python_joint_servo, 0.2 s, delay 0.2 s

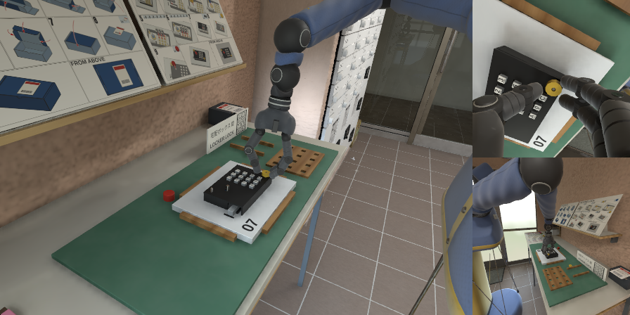R joints 105 54 -119 130 -63 -3 -40, 577 -243 84, 3 15 -99, -93 -37 -8, 24, tips 0 -24 177, 15 22 178, -15 22 178. Torso joints 715. Base. Camera 289 493 522, 41 -79 -46, -87 -49 6
arm.servo_j([1.834, 0.947, -2.071, 2.263, -1.100, -0.046, -0.697])
arm.gripper.move(0.024)
arm.move_thumb(0.000, -0.024, 0.177)
arm.move_index(0.015, 0.022, 0.178)
arm.move_middle(-0.015, 0.022, 0.178)
torso.move(0.715)
base.move(0.000, 0.000, 0.000)

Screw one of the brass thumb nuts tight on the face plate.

arm.servo_j([1.858, 0.939, -2.103, 2.270, -1.079, -0.050, -1.451])
arm.move_middle(-0.015, 0.023, 0.178)
